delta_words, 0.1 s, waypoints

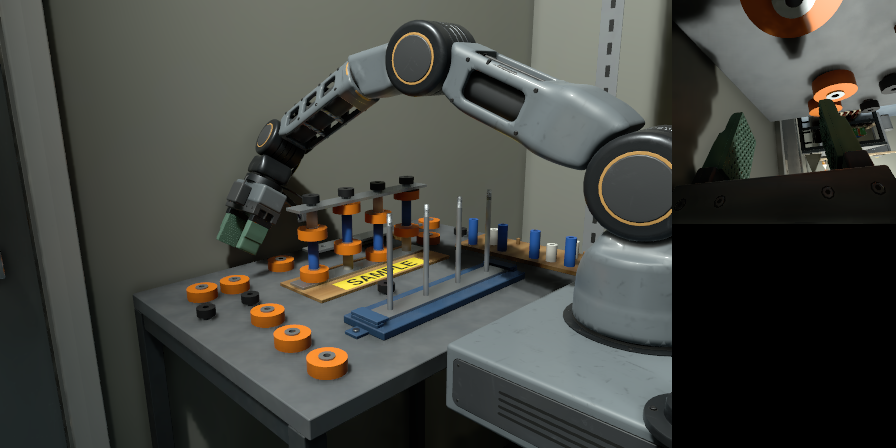R -179 258 920, -42 84 -34, 64 0 -77, 60. Base. Camera 1182, -1 25 97, 100 3 0

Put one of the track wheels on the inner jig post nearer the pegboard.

R right 1 near 11 tipaway 0 B500500501
